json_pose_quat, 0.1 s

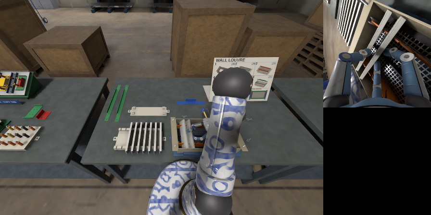R 383 -25 911, 0 75 -67, 0 -67 -75, 32, tips 0 -24 147, 21 12 147, -21 12 147. Base. Head 0 49. Camera 18 151 1547, 66 0 -75, 0 -100 0
{"arm": {"position": [0.383, -0.025, 0.911], "rotation": [0.409, -0.912, 0.000, 0.001], "gripper": 0.032, "thumb": [0.000, -0.024, 0.147], "index": [0.021, 0.012, 0.147], "middle": [-0.021, 0.012, 0.147]}, "base": [0.000, 0.000, 0.000], "head": [0.002, 0.851]}

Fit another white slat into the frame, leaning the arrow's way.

{"arm": {"position": [0.383, -0.040, 0.922], "middle": [-0.020, 0.012, 0.147]}}
